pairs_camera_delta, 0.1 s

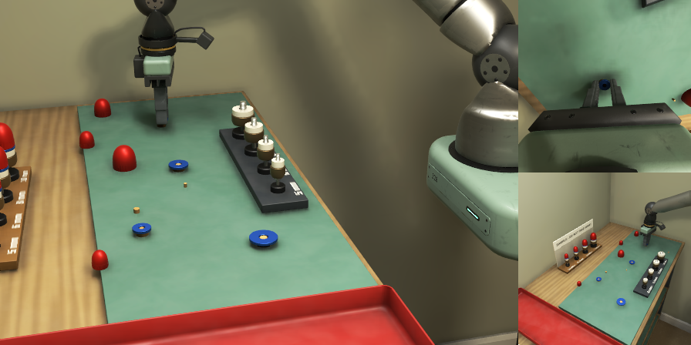R -182 -108 1557, 1 91 41, 4 41 -91, 21. Camera 1435, -1 -91 -41

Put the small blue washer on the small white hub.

position x=+20 y=-9 z=-39 rotation rx=-0.1 ry=+0.0 rz=-0.1 grip=-21
